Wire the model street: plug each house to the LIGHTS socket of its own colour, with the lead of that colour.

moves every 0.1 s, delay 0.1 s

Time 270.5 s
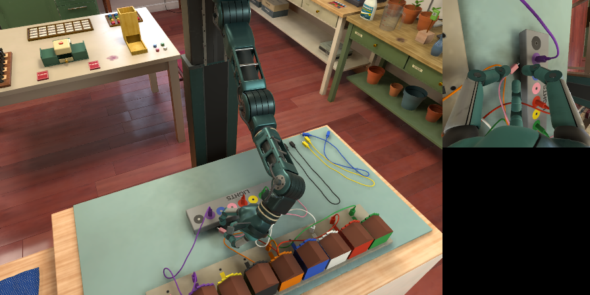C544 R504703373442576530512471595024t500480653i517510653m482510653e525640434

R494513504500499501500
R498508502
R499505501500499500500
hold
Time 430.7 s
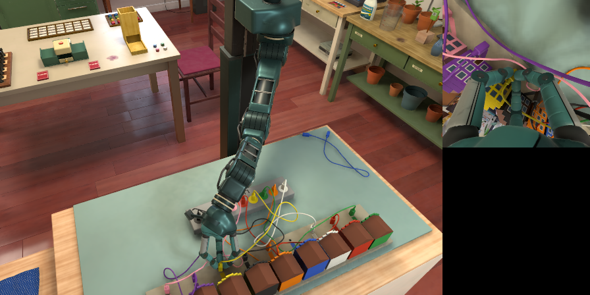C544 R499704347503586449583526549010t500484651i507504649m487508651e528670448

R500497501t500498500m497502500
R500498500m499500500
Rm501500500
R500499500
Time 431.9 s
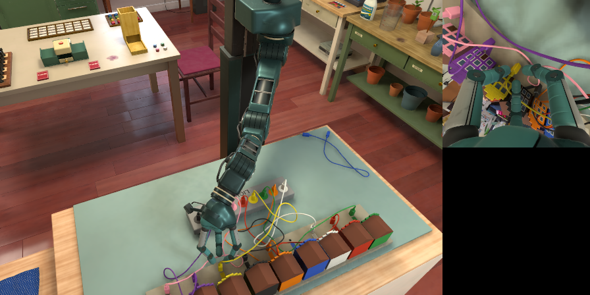C544 R499698349503586449584526549025t500479652i518510652m482510652e527670448

R500456506503500500500
R501456509
R502459512500500500500
R504470517498500500500
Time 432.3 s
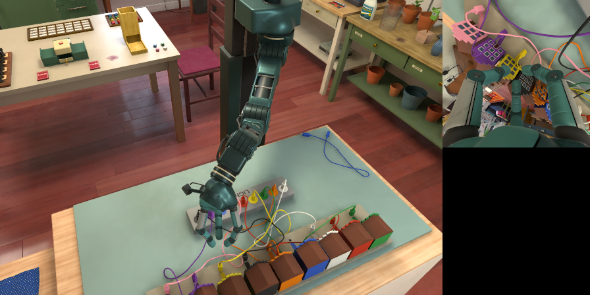C544 R499681351503587452584525549025t500479652i518510652m482510652e527661446

R507482520498500500500
R508494517499499499500
R506498511
R503501506500500500500
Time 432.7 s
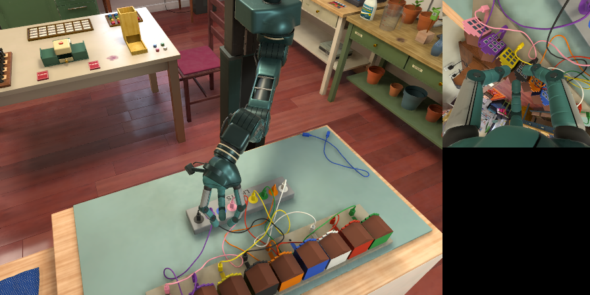C544 R501670359503586449583526549025t500479652i518510652m482510652e527666447

R501501502
hold
hold
hold
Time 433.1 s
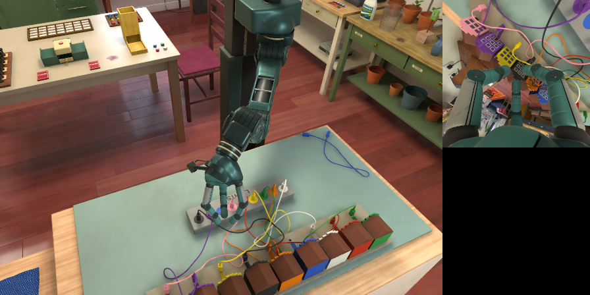C544 R502670361503586449583526549025t500479652i518510652m482510652e527667448

hold
Re500499501
hold
Re500499501
R500501500e500499502
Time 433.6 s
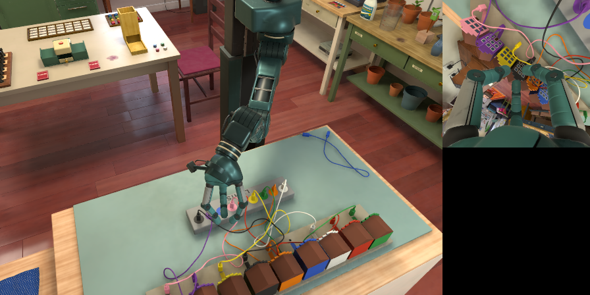C544 R502670361503586449583526549025t500479652i518510652m482510652e527667448

Re500497502
Re500497503
Re501497503
Re501497503
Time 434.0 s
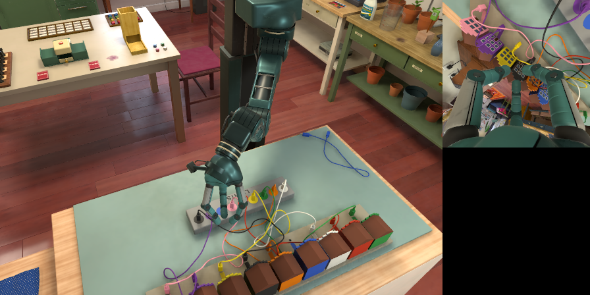C544 R502670361503586449583526549025t500479652i518510652m482510652e527666449

Re501496503
Re501495504
R500500500e501494505
Re501494505
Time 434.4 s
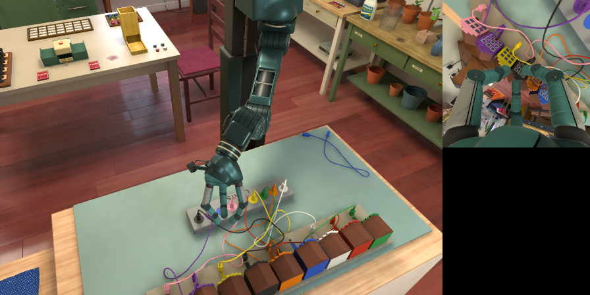C544 R502670361503586449583526549025t500479652i518510652m482510652e528664450

Re501493505
Re501493505
Re501492505
Re501492506
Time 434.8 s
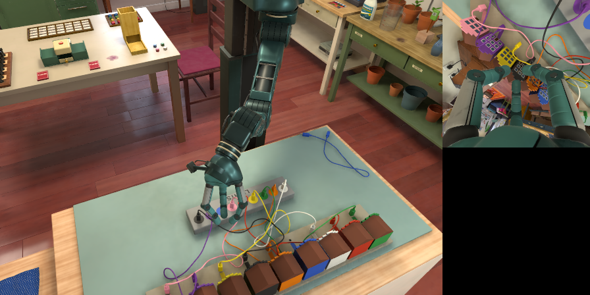C544 R502670361503586449583526549025t500479652i518510652m482510652e528661452

Re501491506
Re501491506
Re501490506
Re501490506
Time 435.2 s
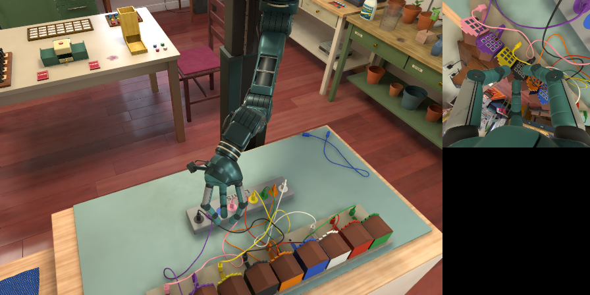C544 R502670361503586449583526549025t500479652i518510652m482510652e529657454

Re501489506
Re501489506
Re501488505
Re501488505
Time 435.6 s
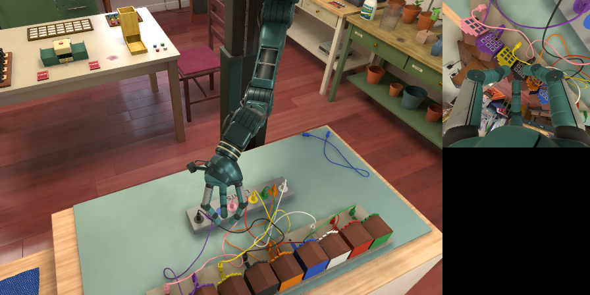C544 R502670361503586449583526549025t500479652i518510652m482510652e529653457

Re501487505
Re501487505
Re501487505
Re501486505
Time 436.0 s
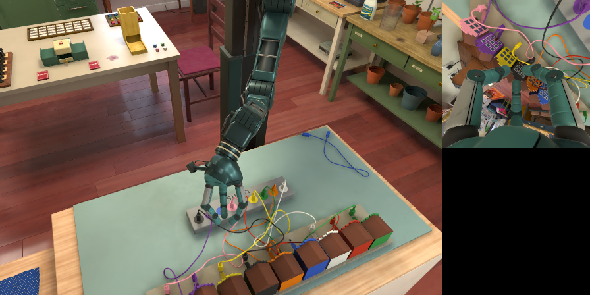C544 R502670360503586449583526549025t500479652i518510652m482510652e530647459

Re501485505
Re501484504
Re501484504
Re501484504
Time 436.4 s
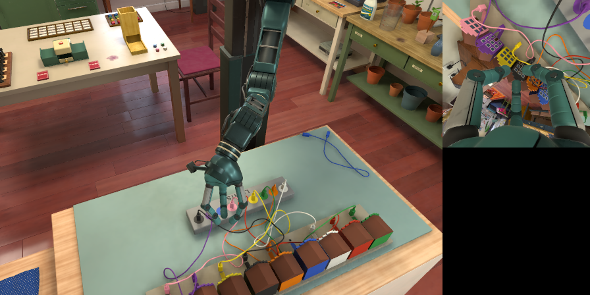C544 R502670360503586449583526549025t500479652i518510652m482510652e530641461

Re501485503
R500499500e500487502
Re500489502
Re500491501
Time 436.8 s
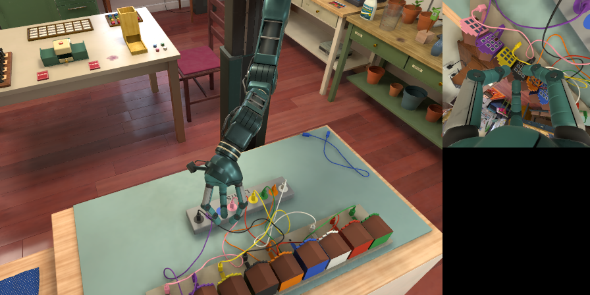C544 R502670360503586449583526549025t500479652i518510652m482510652e531635462

Re500492501
Re500493501
hold
R500499500e500496501
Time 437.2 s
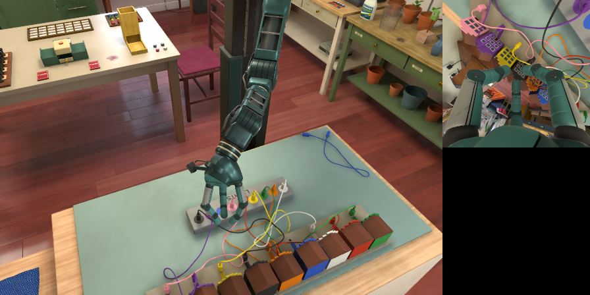C544 R502670361503586449583526549025t500479652i518510652m482510652e531631462

Re500496500
hold
hold
hold
R504499508501499501500
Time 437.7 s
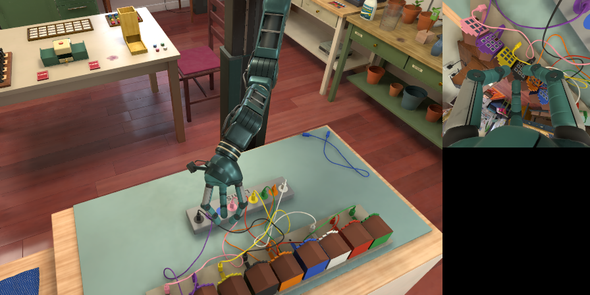C544 R502670361503586449583526549025t500479652i518510652m482510652e531630462

R509499517502498502500
R515500529505495504500
R520500538509491507500
R524500544511489509500
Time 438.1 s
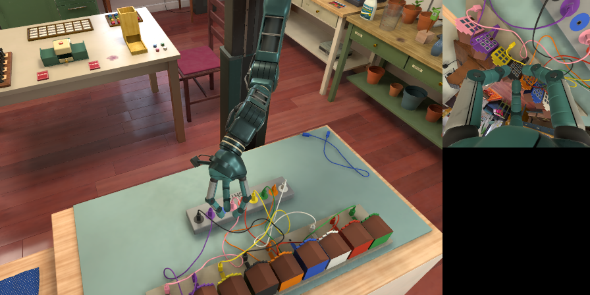C544 R505670367502588452581527552025t500479652i518510652m482510652e533636467

R526500547512488510500
R527500550513488510500
R527501550513488510500
R527501549513488510500
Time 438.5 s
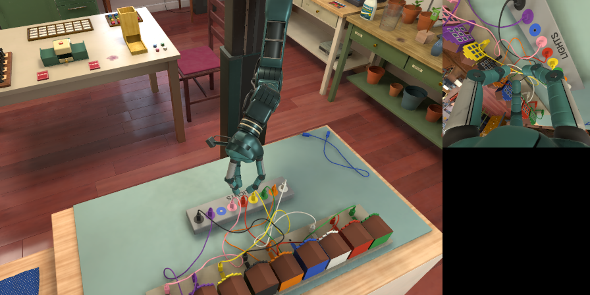C544 R515670387496594467567527569025t500479652i518510652m482510652e539647479

R528502549513489510500
R530503549513489510500
R531505547513488509500
R532506545513488509500
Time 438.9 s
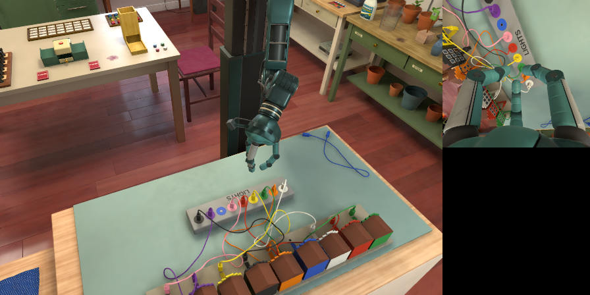C544 R526671409485597482551523583025t500479652i518510652m482510652e546654490

R535509544513489510500
R537511542512489510500
R539513539512489509500
R540515538513489509500
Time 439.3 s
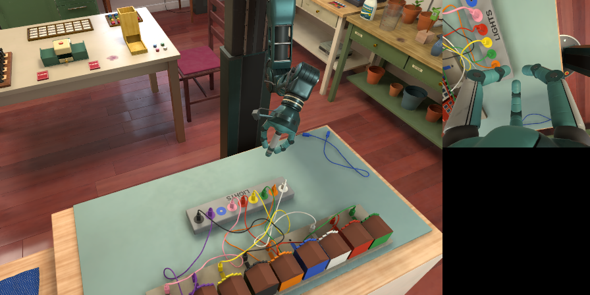C544 R540675428473596495533514593025t500479652i518510652m482510652e552659501

R541516537513489510500
R541516536512489510500
R541516536512489509500
R541516536512489509500
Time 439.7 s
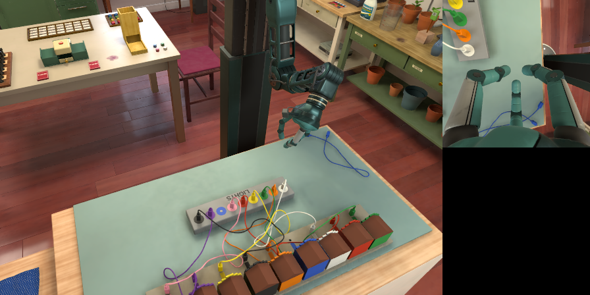C544 R556681444459591506517501599025t500479652i518510652m482510652e557661510

R541516536512489509500
R541517536512490508500
R541517536512490508500
R541517536512490508500
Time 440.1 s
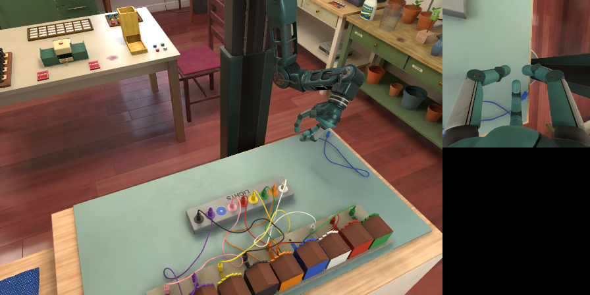C544 R573688460445583512501486599025t500479652i518510652m482510652e561661514

R540518536511490508500
R535519534510491508500
R529519529509492507500
R516518519507495504500
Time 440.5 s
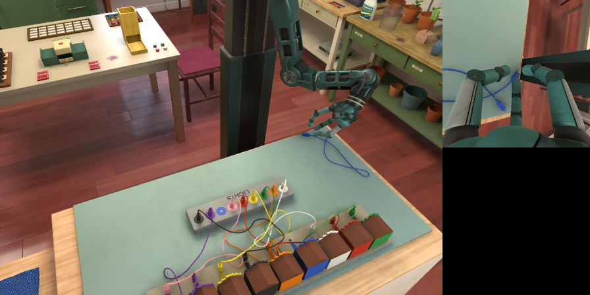C544 R589695475433572515490470595025t500479652i518510652m482510652e569659516

R503517510504497501500
R496513504
R495508502
R498503500
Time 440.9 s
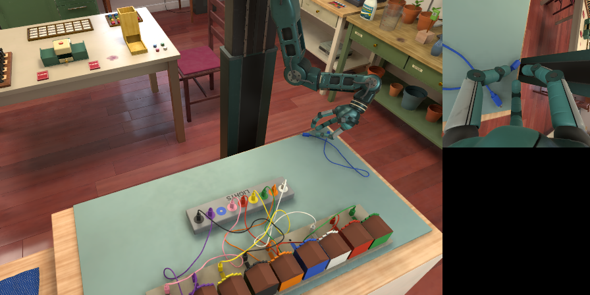C544 R592702481428568516486464592025t500479652i518510652m482510652e571659517

hold
hold
hold
R494501501501499503500
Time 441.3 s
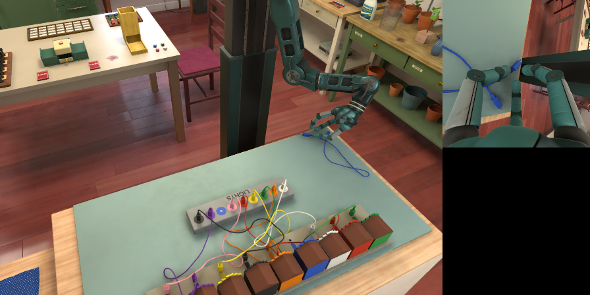C544 R591703481429568516486464592025t500479652i518510652m482510652e570659517

R489502503502498506500
R486506505502498509500
R487508504502497509500
R491510502502498507500
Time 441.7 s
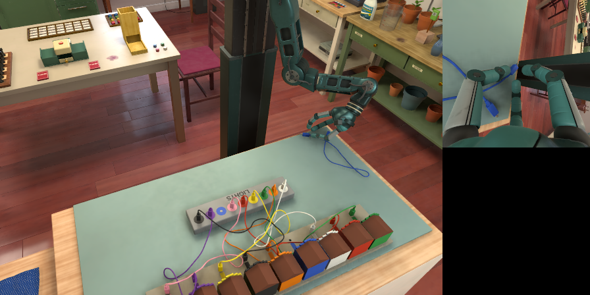C544 R587704482424563516487461591025t500479652i518510652m482510652e570660518

R495509501501499505500
R498507501500499503500
R499505500
hold
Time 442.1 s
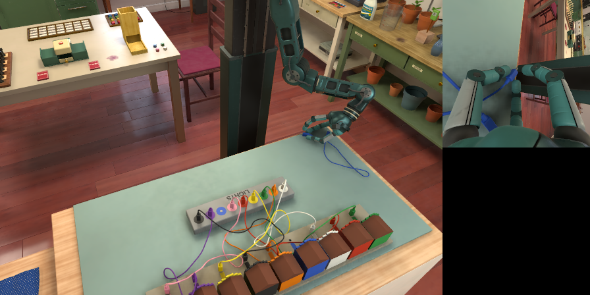C544 R585707483418556515488458590025t500479652i518510652m482510652e570659518

hold
Rt500501501i498499500m502499500
Rt500504500i496498500m504498500
hold
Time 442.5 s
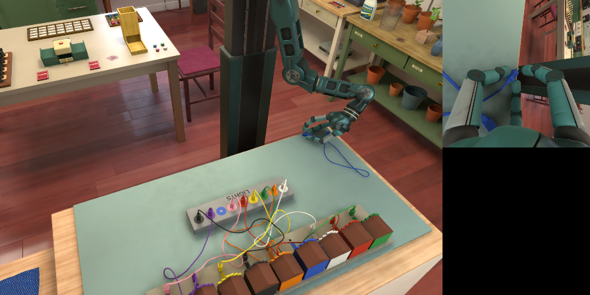C544 R585707483418556514488459590024t500480652i518510652m483510652e570659518

Rt500505500i496498500m504498500
Ri496498500m504498500
Rt500504500i496498500m504498500
Rt500499500i496497500m499500500
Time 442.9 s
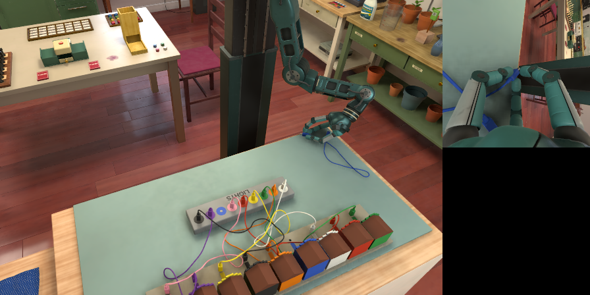C544 R584708483418556514488459590014t500485652i513508652m486508653e570659518

R500500500i496497500
Ri495497500
Ri495497500
Ri495497500
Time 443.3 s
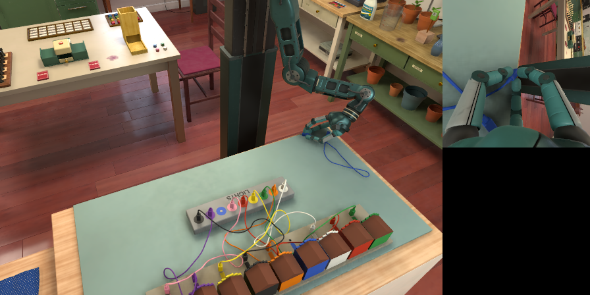C544 R584708483418556514488458590011t500484652i509505653m486508653e570659518

Rt500503499i497498498m505497498
Rt500505498i496498496m506496497
R501495500i497498497
R502487499499501498500m505497498
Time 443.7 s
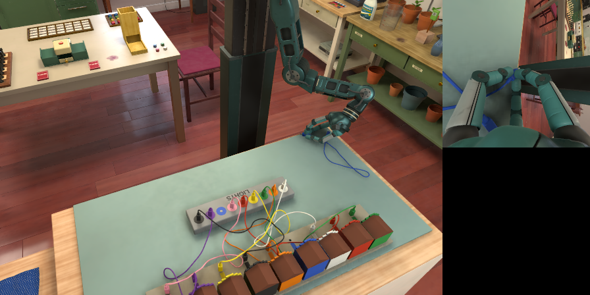C544 R584708483418556514488459590006t500485652i504502651m487507652e570659518

R504476494496503495500t500505498m506497497
R503469486494505493500t500506498i498499499m507496497
R499466472491507490500i497498498
R494467459489509488500t500507497i496498497m509495495
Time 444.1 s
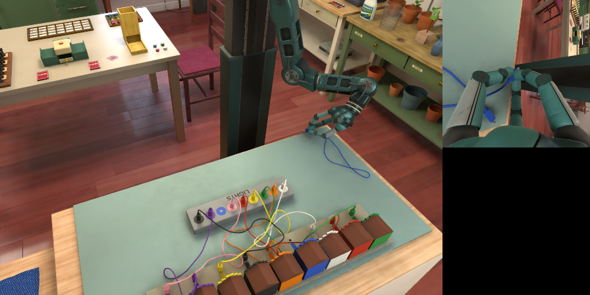C544 R586699480423562515489464593004t500486652i503502650m488507652e569660517

R490470452488509488500i495497497m510494495
R489473450488509488500t500508496i494497497m511493494
R488475450488509487500i495497497
R487476449488508487500
